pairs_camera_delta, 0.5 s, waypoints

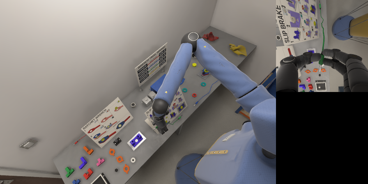R 153 254 1110, 12 51 85, 56 67 -48, 3, tips 0 -14 158, 15 11 159, -15 13 161. Base. Camera 2245, -14 -51 -85

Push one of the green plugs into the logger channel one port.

position x=+70 y=-118 z=-47 rotation rx=+0.7 ry=+4.3 rz=+5.6 grip=-3 thumb thumb_x=+0 thumb_y=+17 thumb_z=-11 index index_x=+0 index_y=-13 index_z=-8 middle middle_x=+0 middle_y=-17 middle_z=-9 | base forward=+0 left=+0 turn_left=+0.0
